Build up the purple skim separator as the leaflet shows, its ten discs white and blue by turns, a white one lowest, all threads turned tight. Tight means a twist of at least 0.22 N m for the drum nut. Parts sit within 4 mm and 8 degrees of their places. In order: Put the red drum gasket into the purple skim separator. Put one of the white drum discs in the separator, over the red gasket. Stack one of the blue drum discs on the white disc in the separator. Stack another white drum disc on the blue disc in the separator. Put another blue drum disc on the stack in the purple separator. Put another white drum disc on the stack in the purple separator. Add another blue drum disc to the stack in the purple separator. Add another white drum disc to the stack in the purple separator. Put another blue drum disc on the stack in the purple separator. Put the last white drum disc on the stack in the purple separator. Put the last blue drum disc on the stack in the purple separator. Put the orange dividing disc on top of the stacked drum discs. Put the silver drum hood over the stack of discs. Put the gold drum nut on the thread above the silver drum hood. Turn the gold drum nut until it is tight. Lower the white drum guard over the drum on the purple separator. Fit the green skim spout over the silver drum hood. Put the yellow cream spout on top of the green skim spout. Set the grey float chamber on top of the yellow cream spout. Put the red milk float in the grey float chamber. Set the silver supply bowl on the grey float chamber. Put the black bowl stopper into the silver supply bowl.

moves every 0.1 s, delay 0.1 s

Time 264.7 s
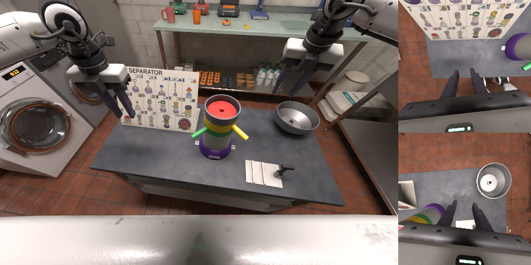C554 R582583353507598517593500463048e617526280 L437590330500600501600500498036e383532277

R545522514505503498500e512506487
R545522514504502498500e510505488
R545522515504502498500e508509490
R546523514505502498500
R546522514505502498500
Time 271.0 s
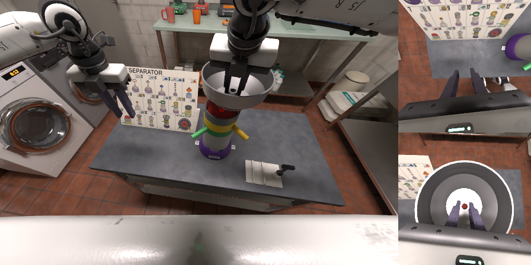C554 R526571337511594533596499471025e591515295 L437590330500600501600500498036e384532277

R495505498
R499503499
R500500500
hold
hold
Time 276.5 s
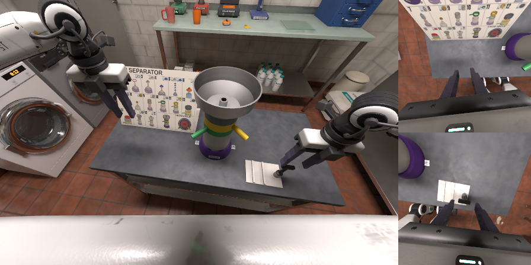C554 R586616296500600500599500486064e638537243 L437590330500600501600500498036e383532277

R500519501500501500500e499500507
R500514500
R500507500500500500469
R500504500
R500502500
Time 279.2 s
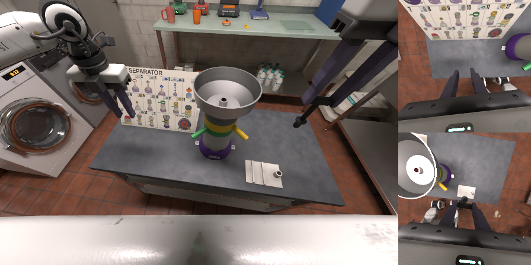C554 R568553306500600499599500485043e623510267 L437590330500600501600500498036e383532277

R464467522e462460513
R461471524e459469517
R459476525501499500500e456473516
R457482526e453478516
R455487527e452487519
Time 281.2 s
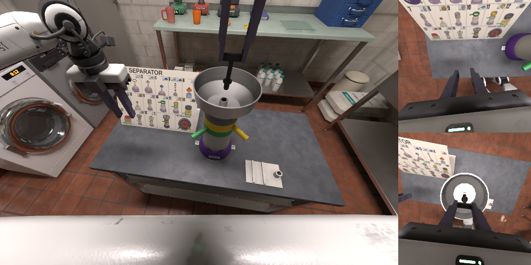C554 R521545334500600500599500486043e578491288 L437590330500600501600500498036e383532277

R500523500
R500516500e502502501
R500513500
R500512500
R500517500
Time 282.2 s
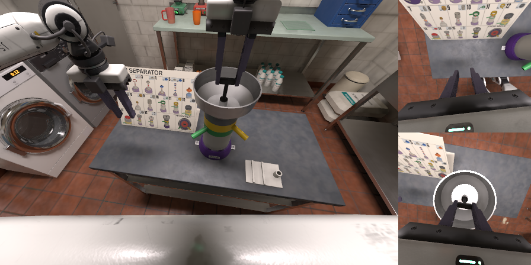C554 R521559335500600501599500486043e582496291 L437590330500600501600500498036e383532278

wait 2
R501511500
R501507500498500499515
R501504500
R501501500
hold
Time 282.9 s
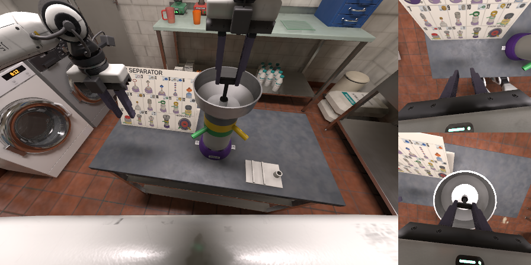C554 R521559334500600500599500486043e582496291 L437590330500600501600500498036e384532278

R501499500
R500492500
R500485499
R504479497
R512477495
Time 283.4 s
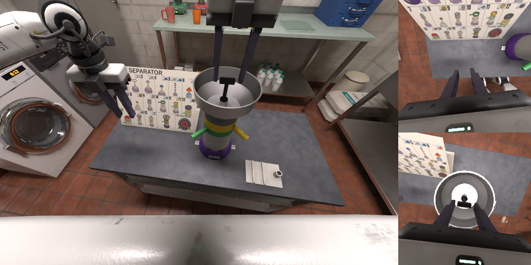C554 R521556334500600500599500486058e582495290 L437590330500600501600500498036e383532277

R526485490
R539496484e537498482
R547501481e544501477
R550503480e545506476
R550503480e543509474
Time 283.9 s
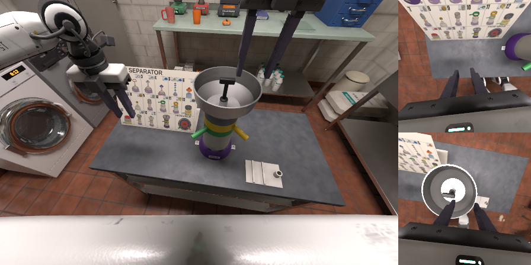C554 R538550328500600500599500486058e596494282 L437590330500600501600500498036e383532277

R550503479e540512472
R550503479e538515471
R550502479e535516470
R550502480e532518469
R549503480e528521470
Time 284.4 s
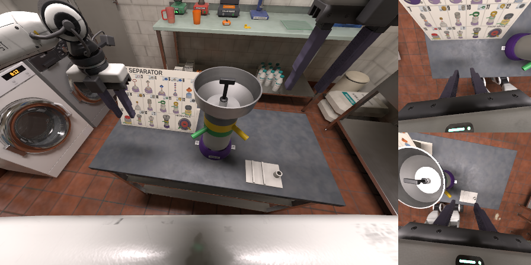C554 R566551316500600500599500486058e619501266 L437590330500600501600500498036e383532277

R543502483e522520474
R535501486e516516478
R523501491
R512501495
hold
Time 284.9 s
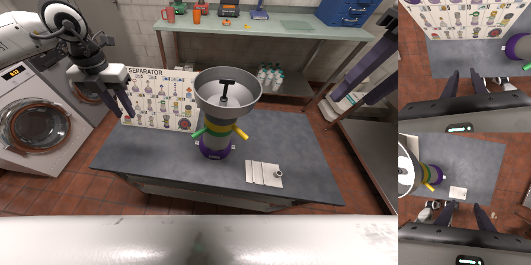C554 R587552308500600500599500486058e631511252 L437589330500600501600500498036e383532277

R501500500
hold
hold
hold
hold
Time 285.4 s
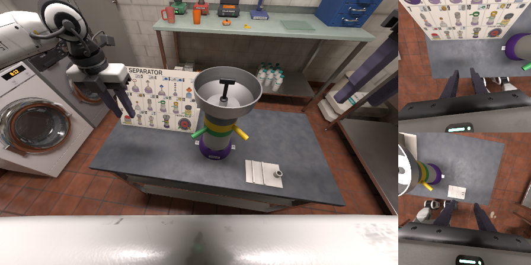C554 R588552307500600500599500486058e631511252 L437589330500600501600500498036e383532277

hold
hold
hold
hold
hold
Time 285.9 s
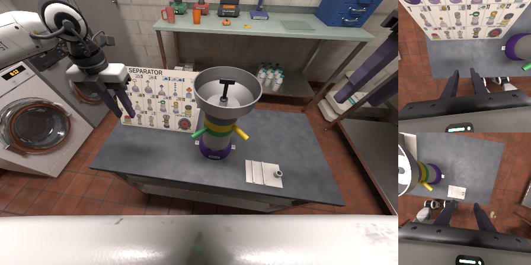C554 R588552307500600500599500486058e631511252 L437589330500600501600500498036e383532277

done
